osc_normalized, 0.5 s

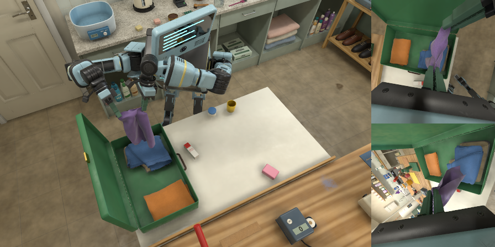R 545 -173 349, 46 58 -67, -58 -38 -72, 4. L 493 -70 357, 34 -17 -92, -82 -54 -20, 3. Base. Camera 1172 267 1240, -57 -12 -81, -17 98 -3

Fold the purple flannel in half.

[-0.135, -0.094, -0.165, -0.008, -0.014, -0.014, 0.89, -0.125, -0.109, -0.156, 0.019, 0.003, -0.002, 1.00, 0.000, 0.000, 0.000]
